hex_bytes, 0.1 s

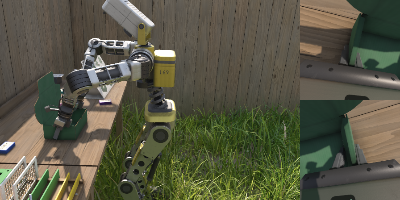R -453 672 1513, -41 91 0, 4 2 100, 28. L -464 682 1292, -40 92 1, 4 0 100, 9. Base. Camera 1483, 1 35 94, 100 -2 0

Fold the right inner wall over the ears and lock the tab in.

8078187E78097F9806D73800800800800800800FFF800800800
